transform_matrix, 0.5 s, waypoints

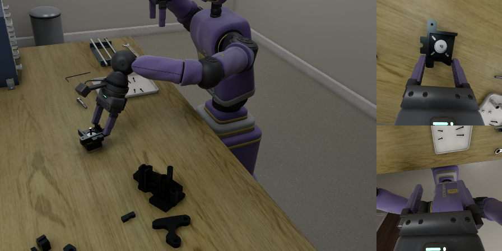R 326 31 255, 0 0 -100, 0 -100 0, 68. L 569 257 61, 41 11 -91, 25 -97 0, 51. Camera 730 1056 621, -38 -73 -57, -90 43 6
right matrix: 1.000 0.000 -0.001 0.326 0.000 -1.000 0.001 0.031 -0.001 -0.001 -1.000 0.255; gripper: 0.068
left matrix: 0.877 0.253 0.408 0.569 0.228 -0.967 0.111 0.257 0.423 -0.004 -0.906 0.061; gripper: 0.051

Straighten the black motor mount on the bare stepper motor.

left matrix: 0.887 0.210 0.412 0.560 0.189 -0.978 0.091 0.257 0.422 -0.003 -0.907 0.061; gripper: 0.045
